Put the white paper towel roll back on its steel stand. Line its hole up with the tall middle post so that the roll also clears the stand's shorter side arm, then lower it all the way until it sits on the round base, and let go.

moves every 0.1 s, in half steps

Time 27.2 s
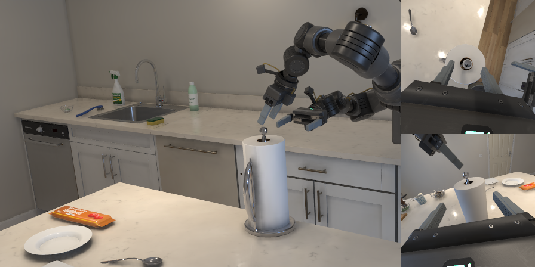C514 R567611699431510429428499570110e651622798 L543598671458585532559499581062e593537590

hold
L500500500500500500500
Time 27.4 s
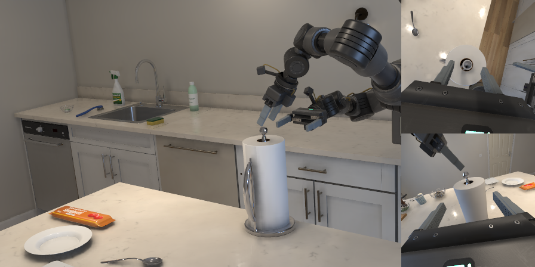C514 R567611699431510429428499570110e650622798 L542598671457585531559500581062e593536591

hold
hold
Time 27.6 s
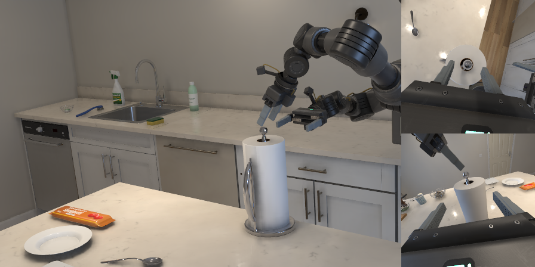C514 R567611699431510429428499570110e650622798 L543598671457585531559500581062e593536591

hold
L496516502
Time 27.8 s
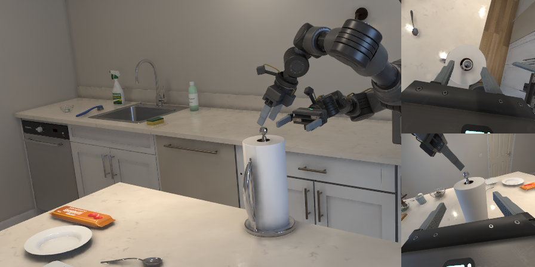C514 R567611699431510429428499570110e650622798 L543598671457585531559500581062e593536591

L491530504
L489542507500498500500
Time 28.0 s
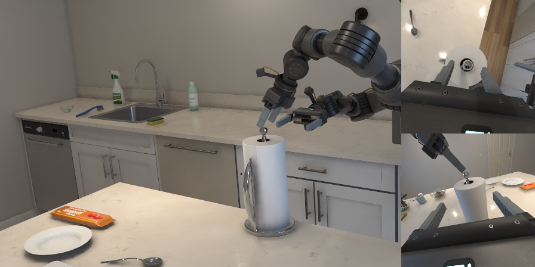C514 R567611699431510429428499570110e650622798 L542601671457585531559500581062e591537592

L486544508
L489538507
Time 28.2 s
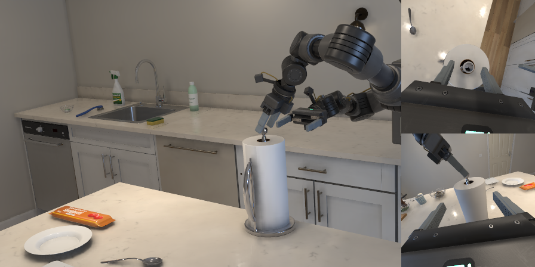C514 R567611699431510429428499570110e650622798 L540605672457585531558500581062e589539593

L491530506
hold
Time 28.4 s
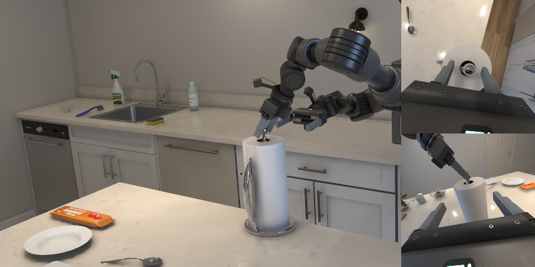C514 R567611699431510429428499570110e650622798 L539608673457585531558500581062e587540593

hold
L502500501
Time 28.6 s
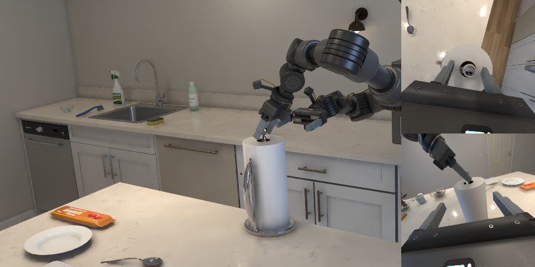C514 R567611699431510429428499570110e650622798 L539609673457585531558500581062e586541593

L502500501500500500460
L500500500500500500460
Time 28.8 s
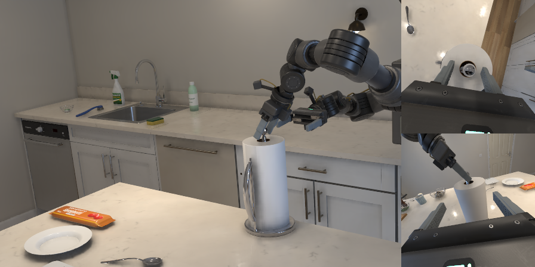C514 R567611699431510429428499570110e650622798 L539609673457585531558500581062e586541593

L500498500500500500460
L500500500500500500460
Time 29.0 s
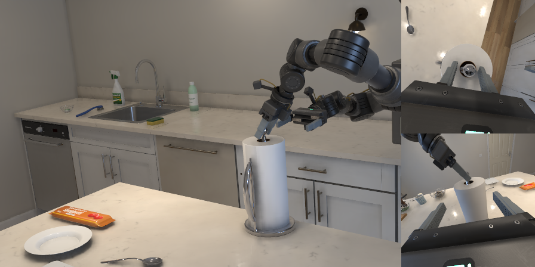C514 R567611699431510429428499570110e650622798 L539609673457585531558500581048e586541593

L502500501500500500460
hold
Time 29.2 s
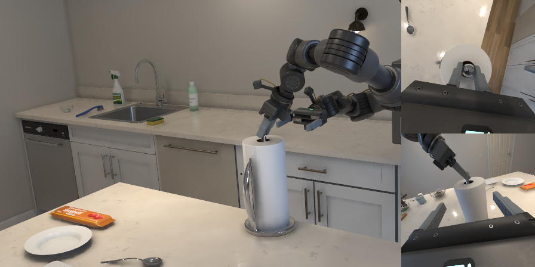C514 R567611699431510429428499570110e650622798 L539609673457585531559500581026e586541593

hold
hold
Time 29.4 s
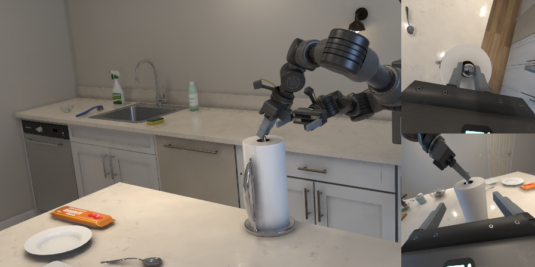C514 R567611699431510429428499570110e650622798 L539609673457585531559500581026e586541594

hold
hold
L498488499
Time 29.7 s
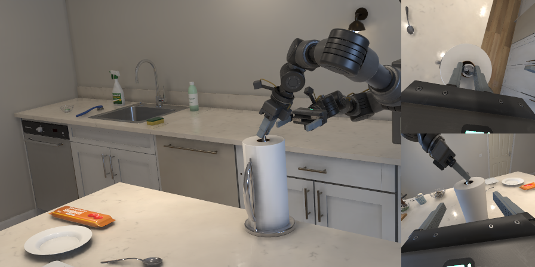C514 R567611699431510429428499570110e650622798 L539609673457585531559500581026e586541594

L497478498
L491474504
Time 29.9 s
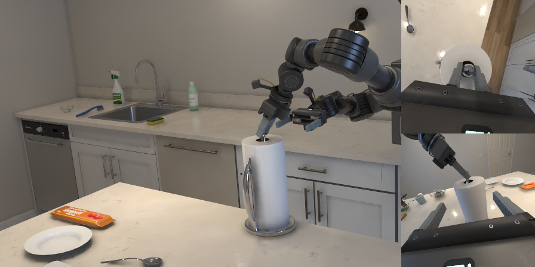C514 R566612699431510429428499570110e650622798 L538608673458585531558499581026e587540594

L486474510
L484472518
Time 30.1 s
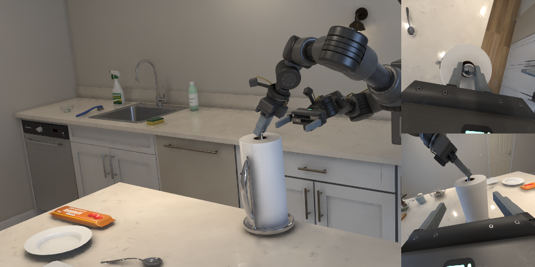C514 R566611699431510429428499570110e650622798 L536607674458585531558499581026e587539595

L474478526
L459484535
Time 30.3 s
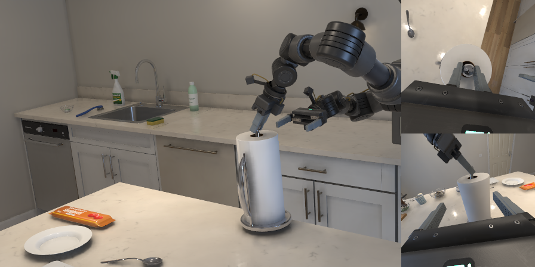C514 R567611699431510429428499570110e650622798 L534605676458585531558499581026e585536597

L447492540
L436492545
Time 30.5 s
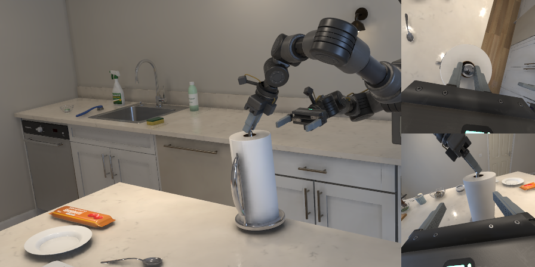C514 R567611699431510429428499570110e650622798 L529606679458585531559499581026e582534603

L433490550
L432488551
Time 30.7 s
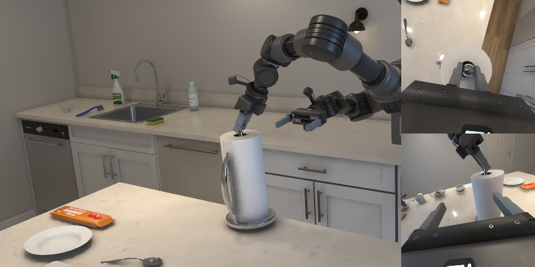C514 R566612699431510429428499570110e650622798 L522606684458585531559499581026e579532609

L434488553500500504500
L436488549
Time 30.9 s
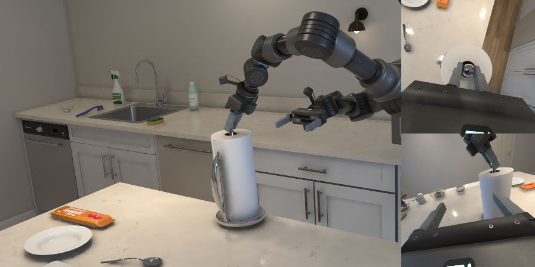C514 R566611699431510429428499570110e650622798 L513606691458585531559500581026e575530616

L443488545
L451490536
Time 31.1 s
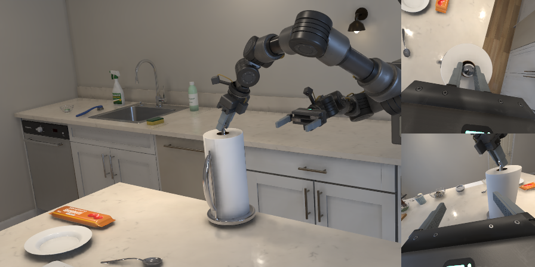C514 R566612699431510429428499570110e650622798 L507606695458585531559500581026e572530623

L463492529
L475498520
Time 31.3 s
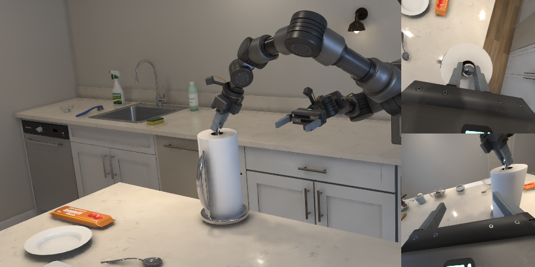C514 R566612699431510429428499570110e650622798 L504606697458585531559500581026e570530628

L487502513
L496502507
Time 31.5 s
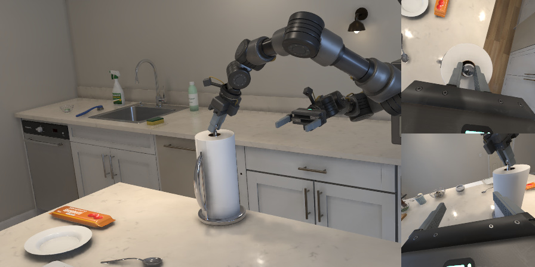C514 R566612699431510429428499570110e650622798 L501608699457585531559500581026e569530630

L501502503
hold
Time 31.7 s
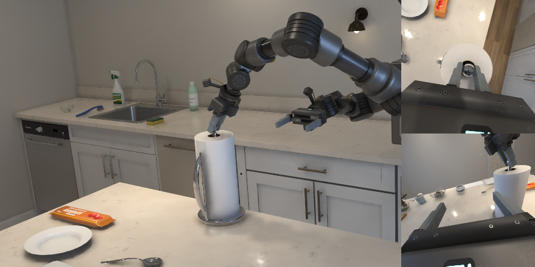C514 R566611699431510429428499570110e650622798 L501608699457585531559500581026e568531631

hold
hold
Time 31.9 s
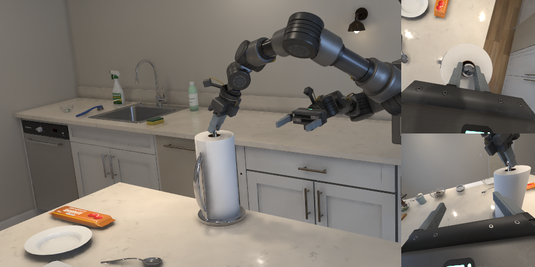C514 R567611699431510429428499570110e650622798 L501608699457585531559501581026e568531631

hold
L501496503
L500496507
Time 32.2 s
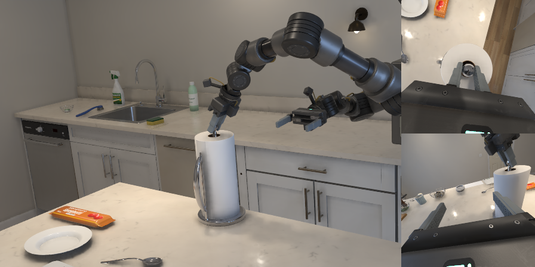C514 R567611699431510429428499570110e650622798 L501608700457585531559500581026e568531631

L500496512
L499504513503500499536
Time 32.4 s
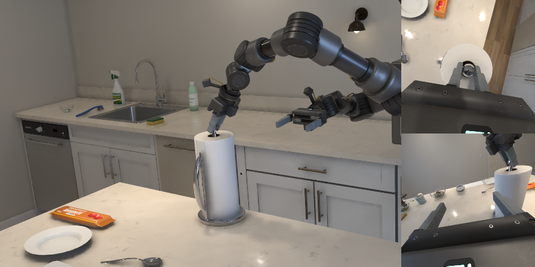C514 R567611699431510429428499570110e650622798 L500609701457585530559501581026e568531633

hold
L502502501501500498500
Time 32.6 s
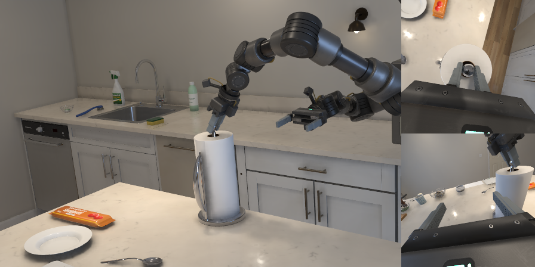C514 R567611699431510429428499570110e650622798 L500609702457585531559501581026e567531633

hold
hold
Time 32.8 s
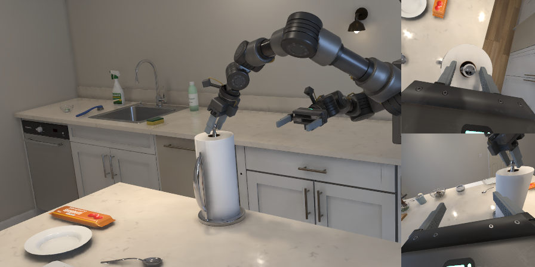C514 R567611699431510429428499570110e650622798 L500609702457585531559500581061e567531634

hold
L502496501
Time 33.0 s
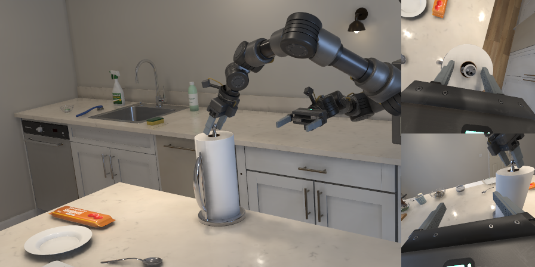C514 R567611699431510429428499570110e650622798 L500609702457585531559500581062e567531633

L508480498
L511462493500500500512
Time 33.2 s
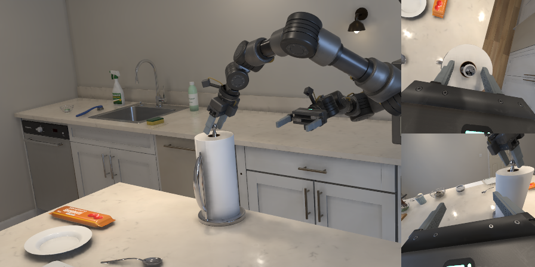C514 R567611699431510429428499570110e650622798 L500608702457585531559500581062e568530633

L517440487
L521426485500500500538
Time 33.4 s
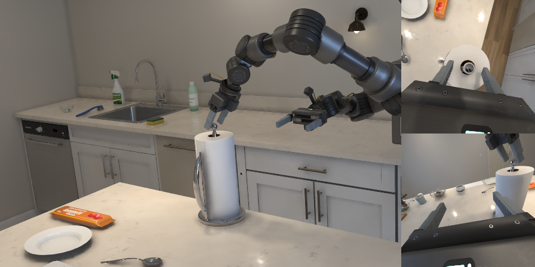C514 R567611699431510429428499570110e650622798 L502603700457585531559500581073e570528632

L535416482
L550416477500500500522
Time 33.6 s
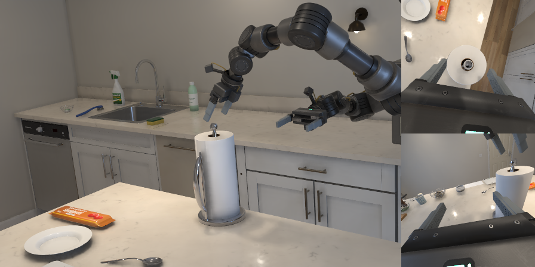C514 R567611699431510429428499570110e650622798 L505595699457585531559500581100e574524629

L560426476
L559446478
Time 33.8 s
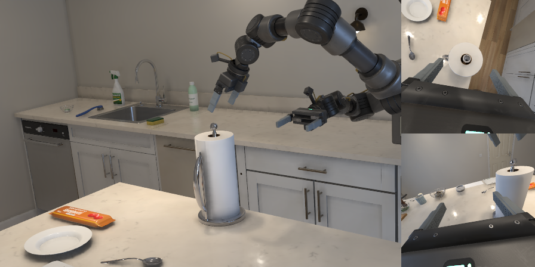C514 R567611699431510429428499570110e650622798 L509588697457585531559500581110e579521625

L544466483e527490472
L528484489
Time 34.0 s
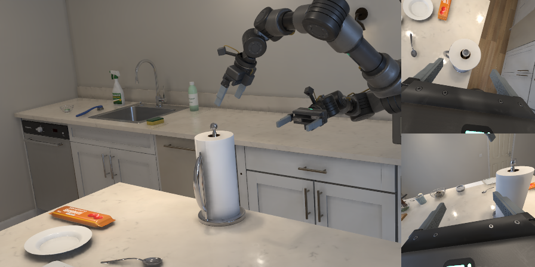C514 R567611699431510429428499570110e650622798 L515583695457584531559500581110e582519622

L512494496
hold
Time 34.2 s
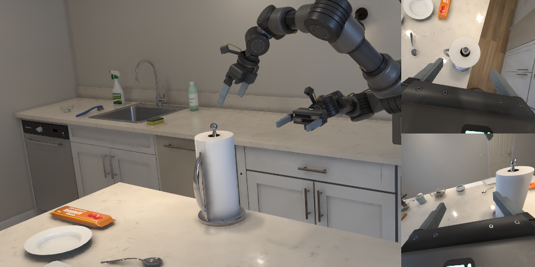C514 R567611699431510429428499570110e650622798 L517582694457585531559500581110e583519621

hold
hold
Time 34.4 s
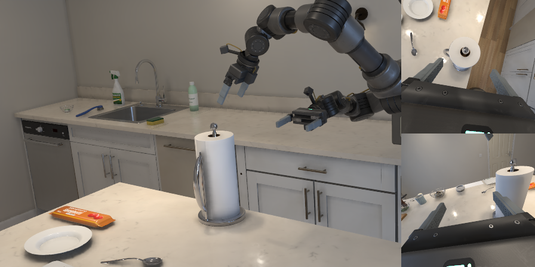C514 R567611699431510429428499570110e650622798 L517582694457585531559500581110e583519621

hold
hold
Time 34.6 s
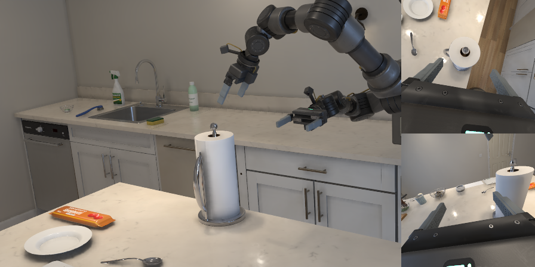C514 R567611699431510429428499570110e650622798 L517582694457585531559500581110e583519621

hold
hold
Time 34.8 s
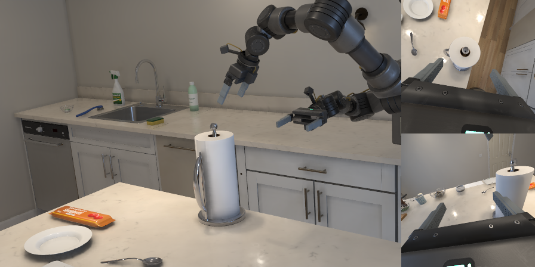C514 R567611699431510429428499570110e650622798 L517582694457585531559500581110e583519621

hold
hold
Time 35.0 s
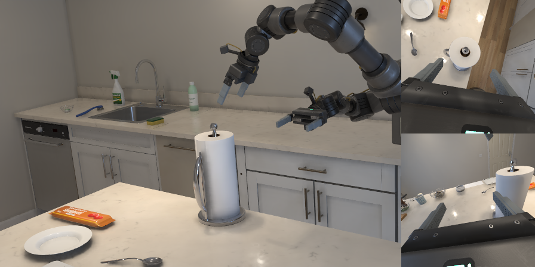C514 R567611699431510429428499570110e650622798 L517582694457585531559500581110e583519621

hold
hold
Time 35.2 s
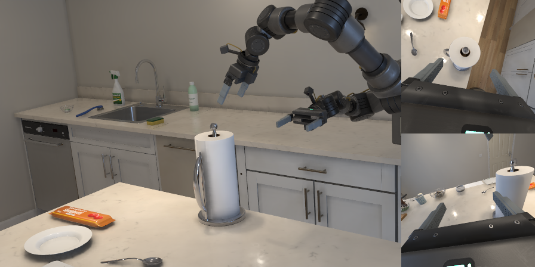C514 R567611699431510429428499570110e650622798 L517582694457585531559500581110e583519621

done
